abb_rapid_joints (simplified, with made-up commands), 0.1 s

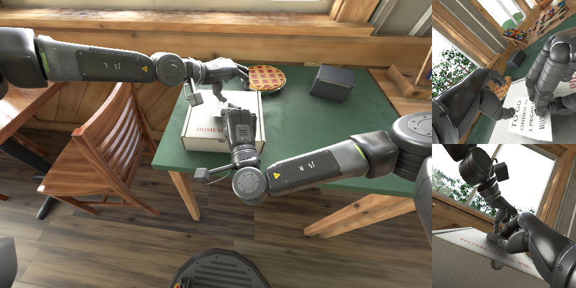R joints 94 20 -114 121 -26 -94 117, 526 35 92, 82 30 -49, 51 -1 86, 0, tips 15 39 124, 24 50 125, 7 51 125, -10 43 56, -22 41 51. L joints 123 33 -124 95 -52 3 152, 618 18 107, 35 -34 -87, -43 77 -47, 63, tips 16 -8 124, 23 -85 125, 6 -85 125, -10 -40 66, -21 -39 59. Torso joints 171. Base. Camera 165 11 441, 59 9 -80, 12 -99 -2
T_ROB_R: MoveAbsJ [94.0,19.6,-113.5,121.0,-25.7,-94.5,117.1], v10, fine, tool0;
T_ROB_R: g_MoveTo 0.0;
T_ROB_R: Set_thumb [15.4,39.1,124.4];
T_ROB_R: Set_index [23.6,50.4,125.1];
T_ROB_R: Set_middle [6.8,50.9,125.1];
T_ROB_R: Set_ring [-10.1,42.8,56.4];
T_ROB_R: Set_little [-21.6,41.2,51.1];
T_ROB_L: MoveAbsJ [122.6,33.0,-123.7,94.8,-52.5,2.8,152.1], v10, fine, tool0;
T_ROB_L: g_MoveTo 62.7;
T_ROB_L: Set_thumb [15.6,-7.5,124.0];
T_ROB_L: Set_index [23.4,-85.3,125.4];
T_ROB_L: Set_middle [6.4,-85.2,124.9];
T_ROB_L: Set_ring [-9.6,-40.3,65.7];
T_ROB_L: Set_little [-21.0,-39.1,59.4];
Set_torso [170.7];
Set_base [0.0,0.0,0.0];

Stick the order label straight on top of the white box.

T_ROB_R: MoveAbsJ [93.9,19.6,-113.6,121.1,-25.8,-94.6,117.0], v20, fine, tool0;
T_ROB_R: Set_thumb [17.2,48.0,121.5];
T_ROB_R: Set_index [22.1,45.3,123.0];
T_ROB_R: Set_middle [6.3,47.9,123.0];
T_ROB_R: Set_ring [-10.2,43.1,56.3];
T_ROB_R: Set_little [-21.0,41.3,51.4];
T_ROB_L: MoveAbsJ [122.2,32.4,-124.7,95.1,-52.3,1.2,152.0], v50, fine, tool0;
T_ROB_L: g_MoveTo 63.0;
T_ROB_L: Set_thumb [16.1,-7.6,123.8];
T_ROB_L: Set_index [23.4,-85.1,125.4];
T_ROB_L: Set_middle [6.3,-84.6,125.0];
T_ROB_L: Set_little [-20.7,-39.2,59.6];
Set_base [0.1,0.1,0.0];
